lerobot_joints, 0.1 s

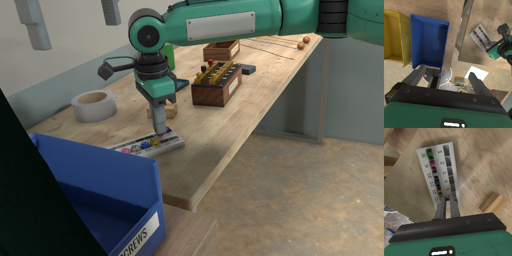R joints 87 51 -87 89 84 -89 -17, 658 -351 45, 6 -4 -100, 82 -57 7, 11. L joints 120 -1 -95 66 120 -97 68, 572 -113 314, 0 0 -100, 0 -100 0, 110. Torso joints 557. Camera 240 201 389, 46 -76 -46, -88 -47 -10
{"right_j1.pos": 86.9, "right_j2.pos": 51.5, "right_j3.pos": -87.0, "right_j4.pos": 89.0, "right_j5.pos": 84.2, "right_j6.pos": -88.9, "right_j7.pos": -17.5, "right_grip.pos": 10, "left_j1.pos": 120.5, "left_j2.pos": -1.1, "left_j3.pos": -94.8, "left_j4.pos": 66.5, "left_j5.pos": 120.0, "left_j6.pos": -97.4, "left_j7.pos": 68.2, "left_grip.pos": 100, "t1.pos": 557.0}

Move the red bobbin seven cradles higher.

{"right_j1.pos": 86.8, "right_j2.pos": 52.7, "right_j3.pos": -87.6, "right_j4.pos": 94.4, "right_j5.pos": 80.6, "right_j6.pos": -88.1, "right_j7.pos": -13.1, "right_grip.pos": 7, "left_j1.pos": 120.5, "left_j2.pos": -1.1, "left_j3.pos": -94.8, "left_j4.pos": 66.4, "left_j5.pos": 120.0, "left_j6.pos": -97.4, "left_j7.pos": 68.2, "left_grip.pos": 100, "t1.pos": 557.1}
